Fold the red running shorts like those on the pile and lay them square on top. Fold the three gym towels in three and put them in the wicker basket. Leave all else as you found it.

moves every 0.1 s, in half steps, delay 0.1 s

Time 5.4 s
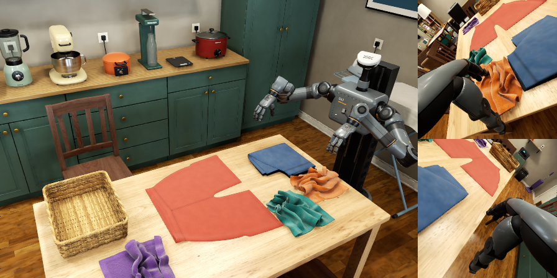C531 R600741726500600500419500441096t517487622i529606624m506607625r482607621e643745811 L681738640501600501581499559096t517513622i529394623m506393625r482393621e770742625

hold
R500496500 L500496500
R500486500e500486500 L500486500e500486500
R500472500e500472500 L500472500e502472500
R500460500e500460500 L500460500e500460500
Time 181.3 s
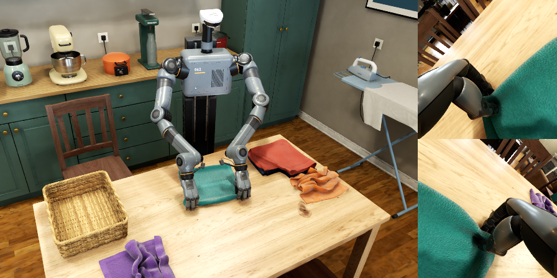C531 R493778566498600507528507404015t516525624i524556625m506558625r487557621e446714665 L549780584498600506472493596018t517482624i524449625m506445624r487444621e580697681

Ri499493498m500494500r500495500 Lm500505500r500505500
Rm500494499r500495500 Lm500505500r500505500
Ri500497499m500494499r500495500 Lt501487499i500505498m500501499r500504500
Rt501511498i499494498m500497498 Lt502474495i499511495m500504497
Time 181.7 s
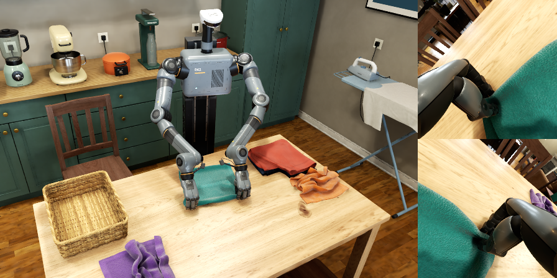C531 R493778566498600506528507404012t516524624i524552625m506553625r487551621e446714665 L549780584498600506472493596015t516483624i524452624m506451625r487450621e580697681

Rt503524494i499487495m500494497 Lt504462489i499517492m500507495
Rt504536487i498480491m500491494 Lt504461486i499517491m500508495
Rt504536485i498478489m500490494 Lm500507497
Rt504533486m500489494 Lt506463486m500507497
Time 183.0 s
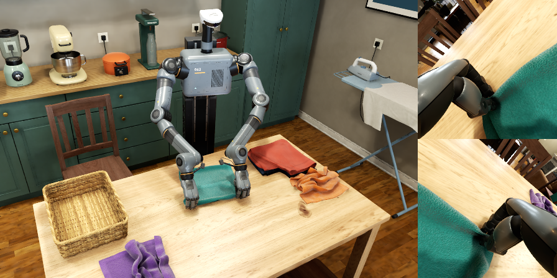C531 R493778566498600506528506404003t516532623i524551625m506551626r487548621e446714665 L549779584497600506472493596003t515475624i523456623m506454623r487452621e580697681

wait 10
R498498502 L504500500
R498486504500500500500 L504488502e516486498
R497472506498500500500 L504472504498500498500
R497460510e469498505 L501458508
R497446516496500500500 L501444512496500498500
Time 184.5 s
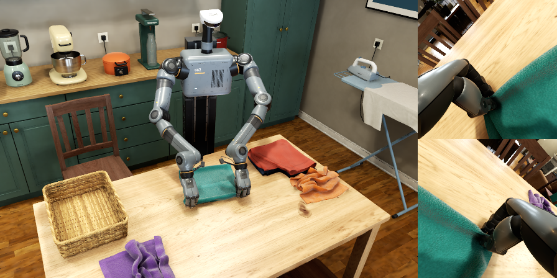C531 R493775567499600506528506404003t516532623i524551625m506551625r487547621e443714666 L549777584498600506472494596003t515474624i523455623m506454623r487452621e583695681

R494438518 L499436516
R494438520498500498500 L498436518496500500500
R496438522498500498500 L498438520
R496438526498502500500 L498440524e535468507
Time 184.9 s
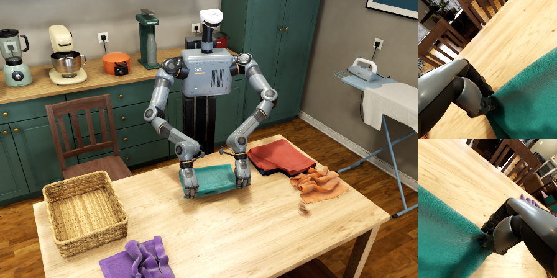C531 R492763571499600503528503404003t516532623i524551625m506551626r487547621e436714668 L549764587499600503472497596003t515474624i523455623m506454624r487452621e592690682

R493440529 L495440528500502500500
R493440531 L495440532
R495442536500500500500 L495442534498502500500
R495442536498502500500 L495442536
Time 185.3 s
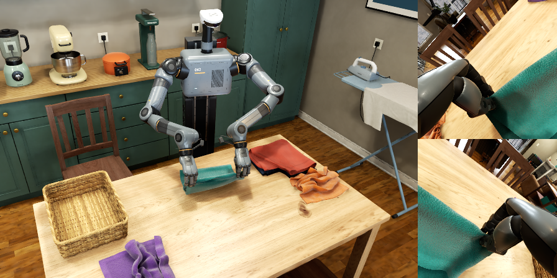C531 R491750577499600502527502404003t516532623i524551625m506551626r487547621e430714670 L548751593499600502472498596003t515474624i523455623m506454624r487452621e599684684

R494444538 L497444536500502498500
R494442538 L495444536500502498500e525468510
R494444540500500498500 L495444536
R494444538 L496444538500500500500
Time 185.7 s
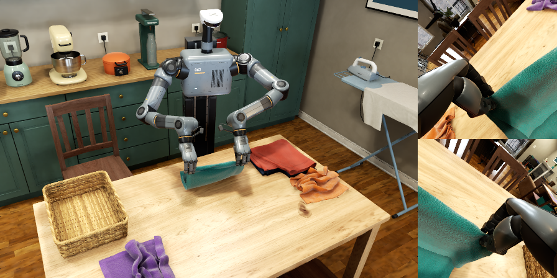C531 R490737585500600500527500404003t516532623i524551625m506551626r487547621e425714672 L547739600500600500474500596003t515474624i523455623m506454624r487452621e606678687

R496442538500502500500e482490502 L496444538500502500500
R496442538 L497444536
R496444538 L497444536
R496446538 L497446536
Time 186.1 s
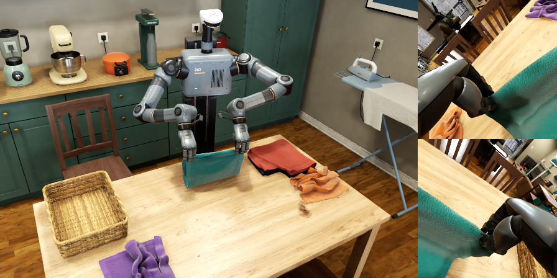C531 R489725593500600499525499403003t516532623i524551625m506551626r487547621e421713674 L546727608500600500474500597003t515474624i523455623m506454624r487452621e611673691

R496446540500502500500 L498446538500502500500
R498446542 L498446538e519466516
R498444542 L498446540e515468513
R498444540 L498446538e513474513
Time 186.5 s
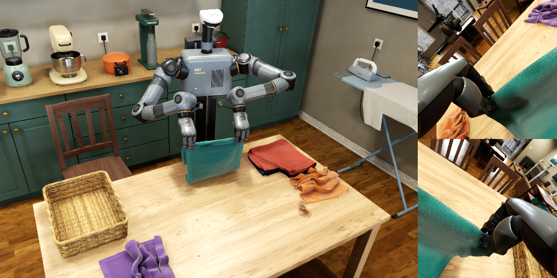C531 R488714602500600499525499403003t516532623i524551625m506551626r487547621e420712673 L545715616500600499475501597003t515474624i523455623m506453624r487452621e615667694

R498444538502502500500 L498446538502502500500e513474513
R498446538e505492488 L498446538e511472513
R498444538e494476481 L496444538
R496442538e474456475 L497444536
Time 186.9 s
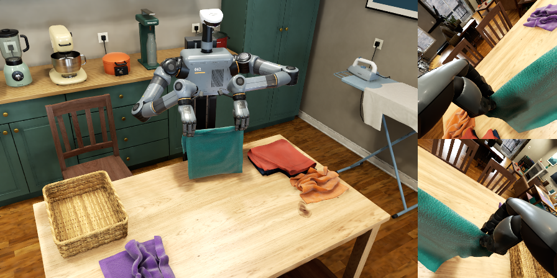C531 R488702610500600499524499403003t516532623i524551625m506551626r487547621e420709671 L545703624499600500476500597003t515474624i523455623m506453624r487452621e617662697

R495440536e466440475 L497442536
R495440534e466436479 L497442534
R495440532e467436483 L497442534
R497446528500500498500e473440487 L497450530
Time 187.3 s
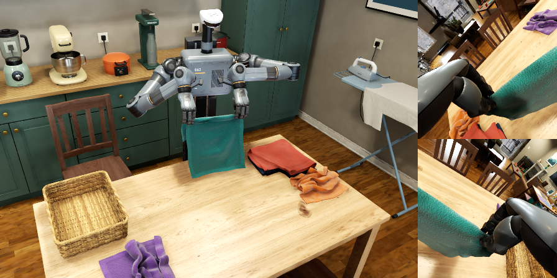C531 R487690618500600500524500403003t516532623i524551625m506551626r487547621e414698667 L544691632499600500476500597003t515474624i523455623m506453624r487452621e619656700

R498456524e479450492 L496458524
R497466516e484460495 L499468516
R497476510e490470495 L499476512
R499488506e494484497
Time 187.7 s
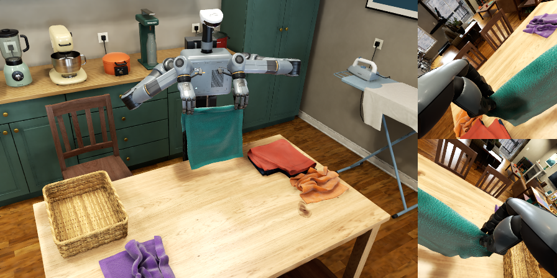C531 R486680623500600499524499403003t516532623i524551625m506551626r487547621e409687665 L544682637499600500476500597003t515474624i523455623m506453624r487452621e619651701

R500496502 L500496502
hold
L500500500
hold
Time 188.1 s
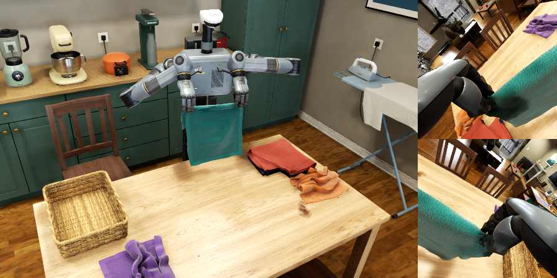C531 R486679624500600500524500403003t516532623i524551625m506551626r487547621e409685664 L543680638500600500476500597003t515474624i523455623m506453624r487452621e619651701

hold
hold
hold
hold
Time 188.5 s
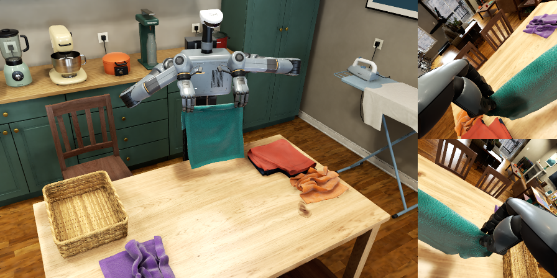C531 R486679624500600500524500403003t516532623i524551625m506551626r487547621e409685664 L543680638500600500476500597003t515474624i523455623m506453624r487452621e619651701

hold
hold
hold
hold
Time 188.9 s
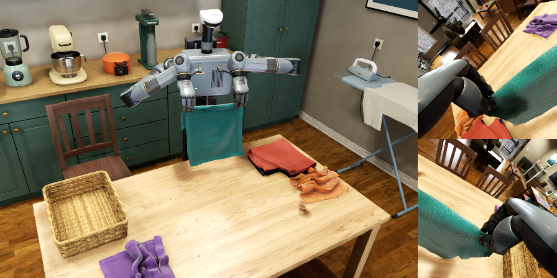C531 R486679624500600500524500403003t516532623i524551625m506551626r487547621e409685664 L543680638500600500476500597003t515474624i523455623m506453624r487452621e619651701

hold
hold
hold
hold
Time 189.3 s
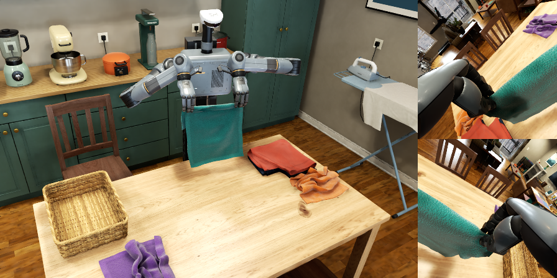C531 R486679624500600500524500403003t516532623i524551625m506551626r487547621e409685664 L543680638500600500476500597003t515474624i523455623m506453624r487452621e619651701

hold
hold
hold
hold
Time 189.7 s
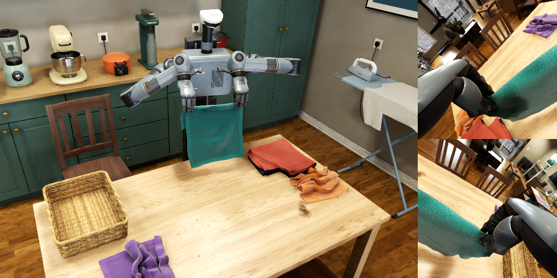C531 R486679624500600500524500403003t516532623i524551625m506551626r487547621e409685664 L543680638500600500476500597003t515474624i523455623m506453624r487452621e619651701

hold
hold
hold
hold
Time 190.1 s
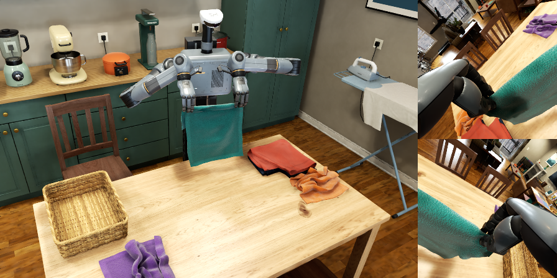C531 R486679624500600500524500403003t516532623i524551625m506551626r487547621e409685664 L543680638500600500476500597003t515474624i523455623m506453624r487452621e619651701

hold
hold
hold
hold
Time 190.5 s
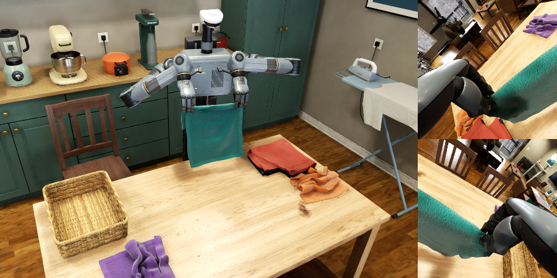C531 R486679624500600500524500403003t516532623i524551625m506551626r487547621e409685664 L543680638500600500476500597003t515474624i523455623m506453624r487452621e619651701

hold
hold
hold
hold
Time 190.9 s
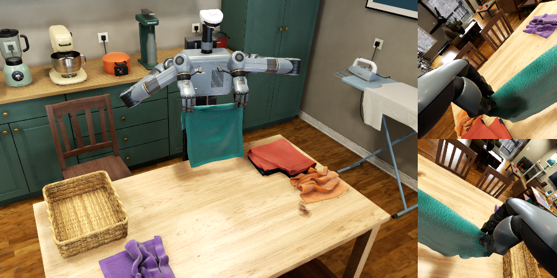C531 R486679624500600500524500403003t516532623i524551625m506551626r487547621e409685664 L543680638500600500476500597003t515474624i523455623m506453624r487452621e619651701

hold
hold
hold
hold
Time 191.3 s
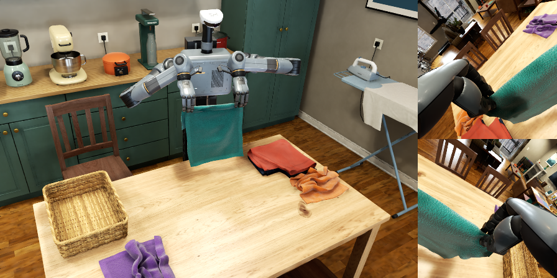C531 R486679624500600500524500403003t516532623i524551625m506551626r487547621e409685664 L543680638500600500476500597003t515474624i523455623m506453624r487452621e619651701

hold
hold
hold
hold
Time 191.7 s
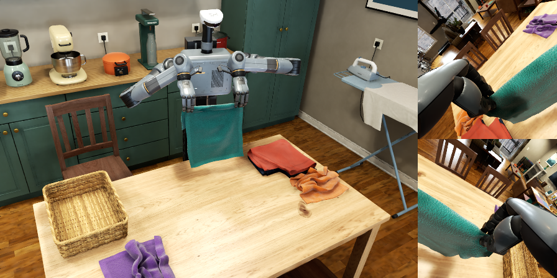C531 R486679624500600500524500403003t516532623i524551625m506551626r487547621e409685664 L543680638500600500476500597003t515474624i523455623m506453624r487452621e619651701

hold
R500500498
R501500492e498490500 L501500492
R501498484e494480499 L501500484
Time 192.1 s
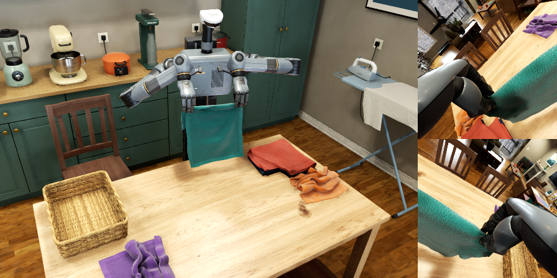C531 R486679624500600500524500403003t516532623i524551625m506551626r487547621e409685664 L543680638500600500476500597003t515474624i523455623m506453624r487452621e619651701

R502498474e490470499 L505500472
R503500464e488464499 L505498464
R504500454e492464497 L506498454
R505500446e505474490 L507500448
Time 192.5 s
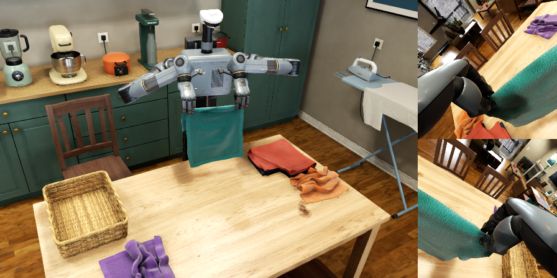C531 R487679618500600500524500403003t516532623i524551625m506551626r487547621e407680664 L544680631500600500476500597003t515474624i523455623m506454624r487452621e618651699

R505500444 L507500444
R505500444 L507500444
R507500442 L507500444
R507500444498502500500 L509500445
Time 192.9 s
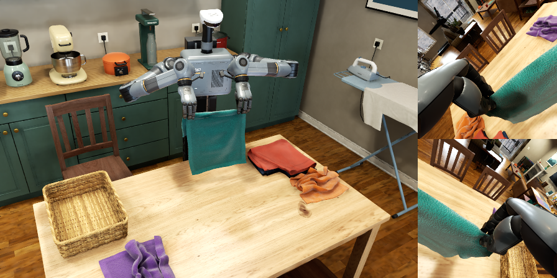C531 R488679606500600500524500403003t516532623i524551625m506551626r487547621e409676661 L546680619500600500476500597003t515474624i523455623m506454624r487452621e615652695

R507500444 L509498445
R507500444 L509498445
R507498444 L509500445498502498500
R507500446498500500500 L509500445e480494482
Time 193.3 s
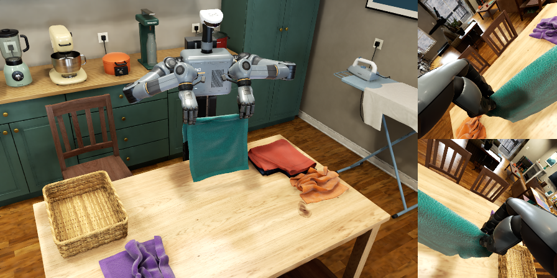C531 R490679593500600500523500403003t516532623i524551625m506551626r487547621e414676657 L547680607500600500476500597003t515474624i523455623m506453624r487452621e610653690

R507500446494500499500 L509500445494500499500
R507502446492500499500 L509500447492498499500
R507504446492500499500m500487493 L509502447492500497500
R507504446492500497500t505533486e525512490 L509504447492500497500
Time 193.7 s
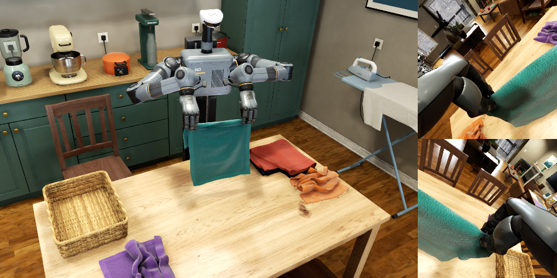C531 R492679582501600497523497403003t516532623i524551625m506551626r487547621e420675654 L549680595501600497477503597003t515474624i523455623m506453624r487452621e606653686

R507506446490500497500e525512490 L509506447492500499500
R509508447490500499500e525502488 L511508447492500499500
R509508447492500499500 L511508447490500497500
R509508447492500497500 L511508447490500497500
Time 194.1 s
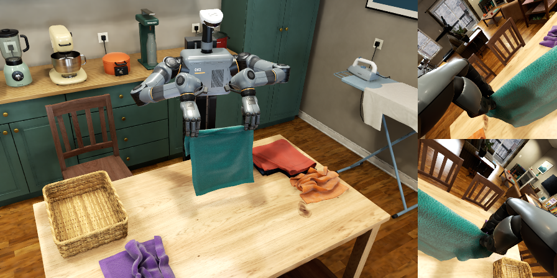C531 R494681570502600491523491403003t516532623i524552625m506551626r487547621e425676651 L551682584502600492477508597003t515473624i523454623m506453624r487452621e601654682

R507510446490500497500 L511508445492500499500
R507510448490500499500 L511510447492500499500
R506508454492500499500 L508510455492500497500
R508506463494500499500t505533486 L509508463494500497500
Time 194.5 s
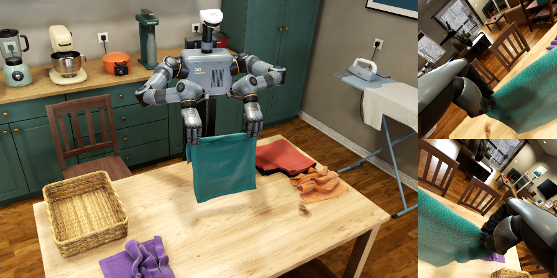C531 R496683559503599487523486404003t516532623i524552625m506552626r487547621e431676649 L553684573503599487477513596003t515473624i523454623m506453624r487452621e596656679

R505504472494500499500 L509504473494500499500
R502504482 L506502480
R501500490 L503502490
hold
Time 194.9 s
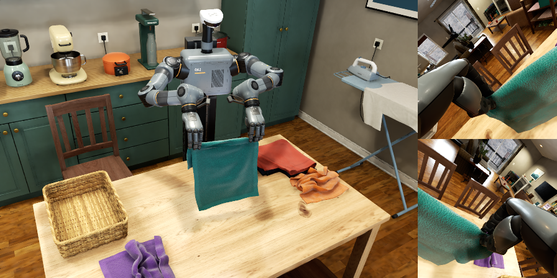C531 R497684552504599483523483404003t516533623i524552625m506552626r487547621e435675648 L554685566504599484477517596003t515473624i523454623m506453624r487452621e592657677

hold
hold
hold
hold
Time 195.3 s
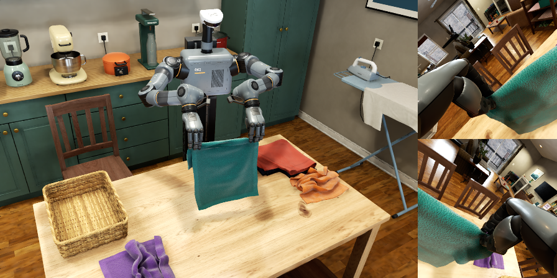C531 R497684552504598483523483404003t516533623i524552625m506552626r487547621e435675648 L554685566504599483477517596003t515473624i523454623m506453624r487452621e591657676

hold
hold
hold
hold
